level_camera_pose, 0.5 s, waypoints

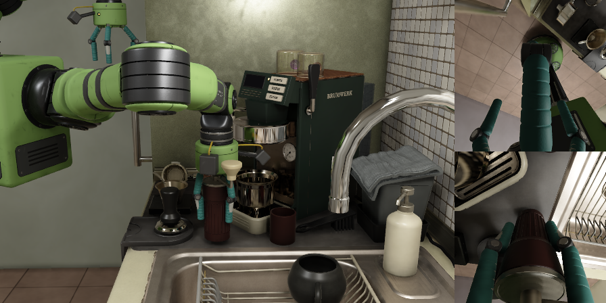R -22 374 908, 0 100 0, 71 0 -70, 52. L -297 105 1275, 0 100 0, 90 0 -44, 102. Camera 439, 0 26 96, 100 0 0
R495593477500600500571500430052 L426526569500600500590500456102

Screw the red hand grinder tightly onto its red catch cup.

R513573474500600500571500430038 L425526569500600500590500456102
